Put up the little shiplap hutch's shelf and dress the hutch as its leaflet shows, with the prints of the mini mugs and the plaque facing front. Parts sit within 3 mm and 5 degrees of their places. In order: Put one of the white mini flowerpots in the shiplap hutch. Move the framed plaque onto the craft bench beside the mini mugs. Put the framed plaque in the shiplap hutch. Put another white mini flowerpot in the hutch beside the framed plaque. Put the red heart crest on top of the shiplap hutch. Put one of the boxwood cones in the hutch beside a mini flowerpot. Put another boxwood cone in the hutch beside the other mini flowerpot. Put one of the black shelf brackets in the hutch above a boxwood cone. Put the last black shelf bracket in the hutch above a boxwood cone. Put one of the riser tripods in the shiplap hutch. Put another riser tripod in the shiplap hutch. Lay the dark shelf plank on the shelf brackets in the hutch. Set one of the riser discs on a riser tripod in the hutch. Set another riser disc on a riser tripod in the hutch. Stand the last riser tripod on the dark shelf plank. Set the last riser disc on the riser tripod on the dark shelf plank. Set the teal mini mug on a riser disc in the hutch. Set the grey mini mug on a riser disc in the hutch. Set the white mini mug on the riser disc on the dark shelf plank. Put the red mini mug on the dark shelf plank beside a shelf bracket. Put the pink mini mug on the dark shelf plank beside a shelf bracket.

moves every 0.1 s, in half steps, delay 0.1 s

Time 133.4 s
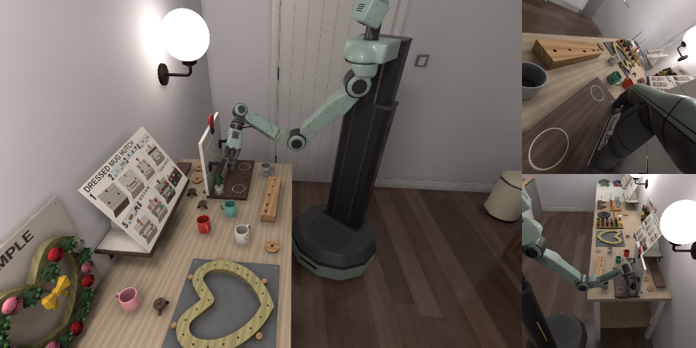C535 R459699563475597497501497400082t520487648i520625648m508552590r487548579e545681587

R508502486502504501500t500506501i500489502
R515504472503508503500t500509501i500487501
R522506446503514508500t500511501i500488500
R529508425504518511500t500509501i500490500
R531510413503520512500t500506499i500490500
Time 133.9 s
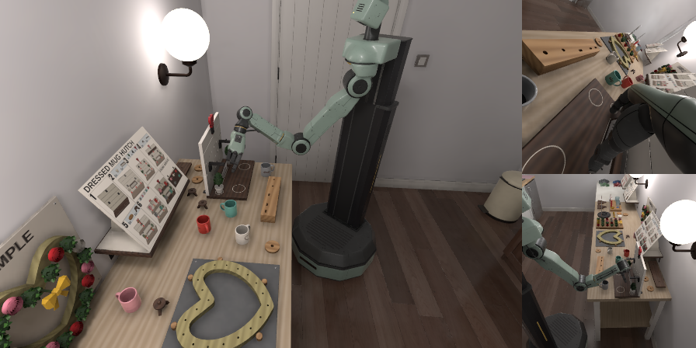C535 R463700554471596502493500400064t520498650i520609650m508552590r487548579e550685583

R525508406503522512500t499505498i499489500
R512506405503524512500t499507499i499489500
R502504404501524512500t500509500i500495500
R487502402501524512500t500510500i500495500
R474500403501524512500t500511500
